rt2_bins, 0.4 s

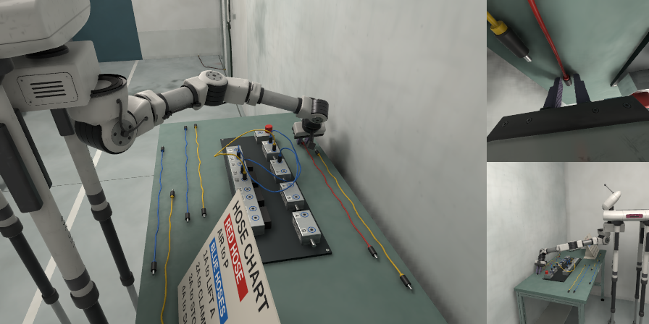R 874 309 16, 5 57 -82, -100 7 -1, 22. Base. Camera 401 -722 648, 18 82 -55, 97 -23 -2

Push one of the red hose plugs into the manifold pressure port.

0 128 128 128 128 128 128 254 128 128 128
